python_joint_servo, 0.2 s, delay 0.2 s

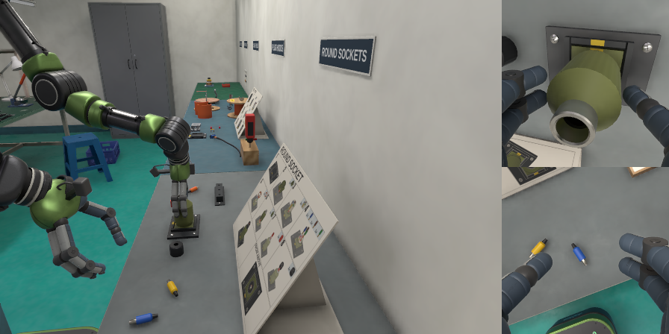R joints 26 -14 113 50 -77 67, 488 -309 192, 55 -11 -82, -30 -95 -7, 58, tips 0 -38 145, 12 37 147, -12 37 147. L joints -20 26 52 -27 -87 -69, 578 62 69, 0 -20 -98, 5 98 -20, 66, tips 0 42 146, 12 -41 147, -12 -41 147. Torso joints 788. Base. Camera 686 -786 531, 11 92 -37, 99 -12 0
right.servo_j([0.460, -0.242, 1.967, 0.869, -1.342, 1.174])
right.gripper.move(0.058)
right.move_thumb(0.000, -0.038, 0.145)
right.move_index(0.012, 0.037, 0.147)
right.move_middle(-0.012, 0.037, 0.147)
left.servo_j([-0.354, 0.451, 0.916, -0.472, -1.523, -1.203])
left.gripper.move(0.066)
left.move_thumb(0.000, 0.042, 0.146)
left.move_index(0.012, -0.041, 0.147)
left.move_middle(-0.012, -0.041, 0.147)
torso.move(0.788)
base.move(0.000, 0.000, 0.000)

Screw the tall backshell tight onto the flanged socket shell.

right.move_index(0.012, 0.038, 0.147)
left.servo_j([-0.325, 0.523, 0.799, -0.142, -1.799, -0.274])
left.move_index(0.012, -0.042, 0.147)
left.move_middle(-0.012, -0.042, 0.147)
